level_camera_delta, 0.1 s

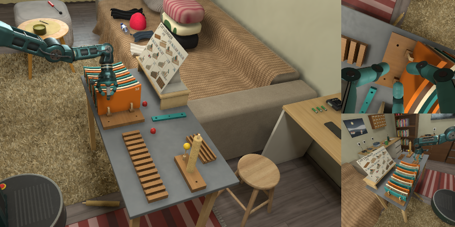R -223 1025 1266, -1 100 1, -25 -1 97, 33, tips 0 -25 153, 21 12 152, -21 12 152. Base. Camera 2014, 8 66 75, 99 -11 0

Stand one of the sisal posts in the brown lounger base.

R500500500500498500515t500493500i506504500m494503500
